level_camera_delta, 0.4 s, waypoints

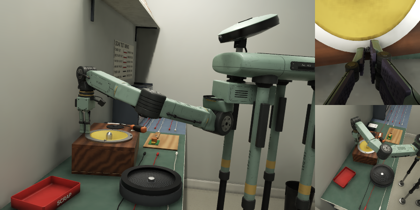R -299 308 1155, 1 100 0, -15 0 -99, 8. Base. Camera 462, 1 15 99, 100 -7 0

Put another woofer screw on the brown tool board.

R500500497500465500497 B500500500
